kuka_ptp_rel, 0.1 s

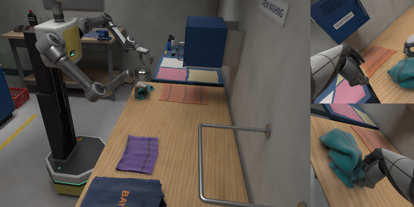R joints 42 9 -74 86 11 -64 59, 559 144 818, 0 0 -100, 87 50 0, 33, tips 15 26 134, 24 75 135, 7 75 135, -12 76 131. L joints 15 90 -52 116 -16 -16 98, 558 400 1002, 33 -10 -94, -90 27 -34, 50, tips 13 -18 134, 25 -84 135, 7 -84 135, -12 -84 131. Torso joints 826. Base. Camera 922 -1509 1749, -13 85 -51, 99 16 1

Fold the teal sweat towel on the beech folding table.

R: GRIP(33.0)
L: GRIP(50.2)
